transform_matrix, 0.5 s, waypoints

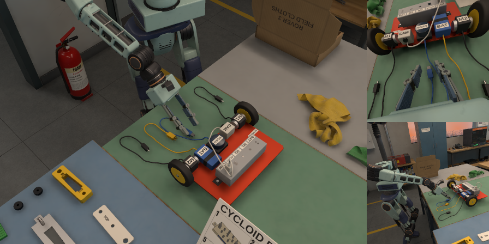R 548 -134 52, 60 31 -74, 45 -89 0, 43. Base. Camera 1275 -473 1029, -59 26 -77, 43 90 -2
matrix: 0.657 0.451 0.604 0.548 0.330 -0.892 0.307 -0.134 0.678 -0.002 -0.735 0.052; gripper: 0.043
base: 0.000 0.000 0.000

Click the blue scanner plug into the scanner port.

matrix: 0.657 0.452 0.603 0.539 0.332 -0.892 0.306 -0.138 0.676 -0.001 -0.736 0.040; gripper: 0.030
